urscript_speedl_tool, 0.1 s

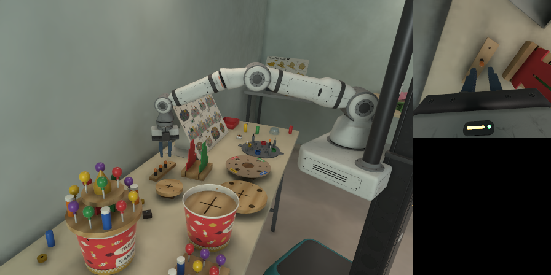R -154 558 1131, 0 100 0, 98 0 21, 24. Base. Camera 642, 1 39 92, 100 -4 0

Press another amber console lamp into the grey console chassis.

speedl(in_tool([0.015, -0.002, 0.048, 0.00, 0.00, 0.00]), a=5)
rq_move(200)
set_base([0.000, 0.000, 0.00])
